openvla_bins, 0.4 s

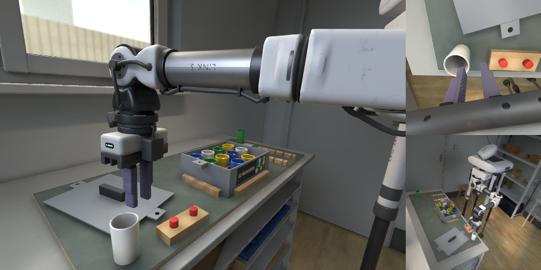R -118 112 367, -4 98 19, 47 -15 87, 24. Base. Camera 315, 4 -97 -22

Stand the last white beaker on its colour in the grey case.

124 131 124 127 124 128 55 128 128 128
